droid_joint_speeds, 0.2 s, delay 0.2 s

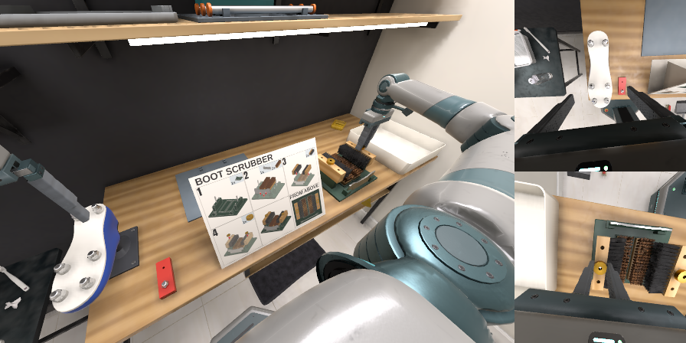R joints 91 94 -88 77 89 -93 168, 383 -804 127, 0 0 -100, 10 100 0, 29. L joints 108 45 -82 122 -68 100 -100, 469 200 290, 0 0 -100, 0 -100 0, 128. Torso joints 654. Base. Camera 122 -49 584, 60 -41 -69, -57 -83 0

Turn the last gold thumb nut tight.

[-0.11, -0.01, 0.10, -0.02, 0.01, 0.00, -2.08, 0.64, 0.00, 0.00, 0.00, 0.00, 0.00, 0.00, 0.00, 0.00, 0.000, 0.000, 0.000, 0.00]
